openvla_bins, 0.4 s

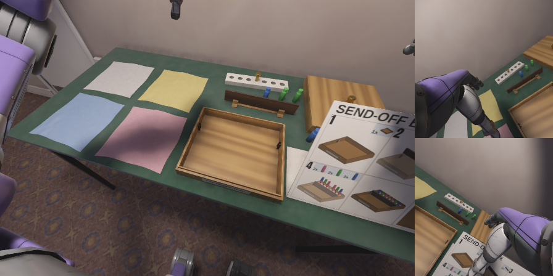R 309 -96 216, 0 57 82, 31 -78 54, 96, tips 15 -12 123, 21 106 124, 4 106 125, -13 107 122. L -37 -264 306, 0 57 82, -31 78 -54, 96, tips 15 12 123, 21 -106 124, 4 -106 125, -13 -107 122. Base. Head 18 55. Camera 1292, 0 -57 -82

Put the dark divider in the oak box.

128 128 128 128 128 128 255 128 128 128 128 128 128 128 128 128 128 128 128 128 128 128 128 128 128 255 128 128 128 128 128 128 128 128 128 128 128 128 173 86 128 128 128
